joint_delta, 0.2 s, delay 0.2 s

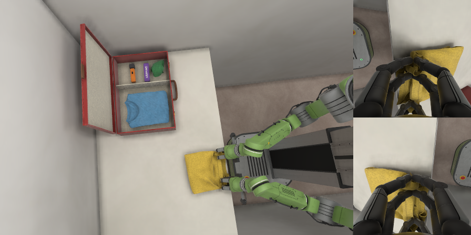R joints -24 -34 42 97 141 99 -6, 429 -78 38, 41 3 -91, -91 1 -41, 0, tips 19 -8 145, 18 7 145, -18 5 144, -18 -5 144. L joints -26 -37 50 91 141 97 -3, 428 69 37, 41 -3 -91, 91 1 41, 0, tips 18 9 145, 18 -6 144, -18 -5 144, -18 5 144. Torso joints 751. Base. Camera 659 -63 1257, -2 -19 -98, -99 11 -1

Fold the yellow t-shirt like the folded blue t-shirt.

R501500494499504491504500t500519489i500473483m500474484r500526483 L500501495499503493504500t500480490i500526485m500524485r500476486 B500500500
